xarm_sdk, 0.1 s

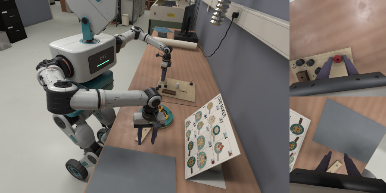R 517 -175 111, 0 0 -100, -83 -56 0, 52. L 320 579 31, 0 0 -100, -11 99 0, 47. Base. Camera 690 -639 730, -32 74 -59, 89 45 8
right.set_servo_cartesian([516.8, -174.9, 110.9, 179.8, 0.1, -55.9])
right.set_gripper_position(343)
left.set_servo_cartesian([320.0, 578.7, 30.5, 180.0, 0.1, -173.4])
left.set_gripper_position(311)
base.move(0.0, 0.0, 0.0)

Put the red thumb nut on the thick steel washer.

right.set_servo_cartesian([516.7, -174.9, 110.6, 179.8, 0.1, -55.9])
left.set_servo_cartesian([319.8, 578.2, 30.2, 180.0, 0.1, -173.5])
left.set_gripper_position(45)
base.move(0.1, 0.0, 0.0)
